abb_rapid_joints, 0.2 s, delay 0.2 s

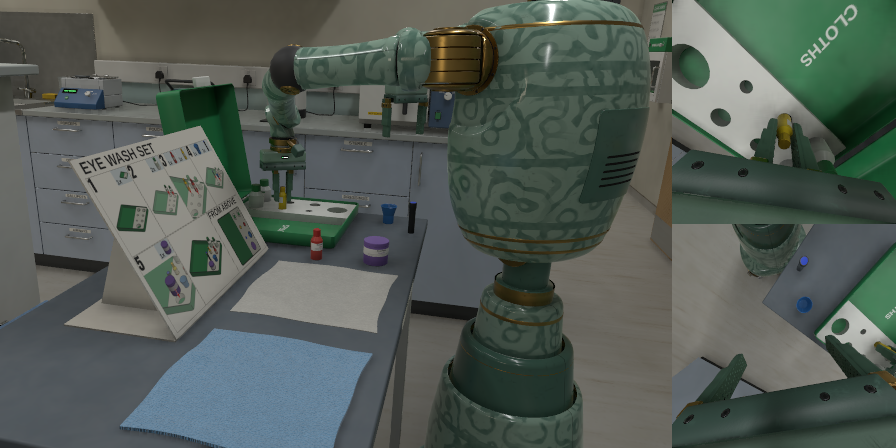R joints 108 14 -99 102 -110 98 -124, 412 -8 1052, 0 0 -100, 0 100 0, 110. L joints 92 33 -114 69 119 -77 37, 562 266 879, -1 1 -100, 33 94 0, 20. Torso joints 357. Base. Camera -638 1033 1249, 75 -59 -30, -61 -79 3
T_ROB_R: MoveAbsJ [107.9,14.4,-99.0,101.6,-109.9,98.4,-124.5], vmax, fine, tool0;
T_ROB_R: g_MoveTo 110.0;
T_ROB_L: MoveAbsJ [92.2,33.1,-113.7,68.7,118.6,-77.4,37.1], vmax, fine, tool0;
T_ROB_L: g_MoveTo 19.8;
Set_torso [357.3];
Set_base [0.0,0.0,0.0];

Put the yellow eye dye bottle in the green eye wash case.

T_ROB_L: MoveAbsJ [90.9,32.9,-113.6,68.0,117.6,-76.3,36.5], vmax, fine, tool0;
T_ROB_L: g_MoveTo 14.8;
Set_base [0.1,0.1,0.0];
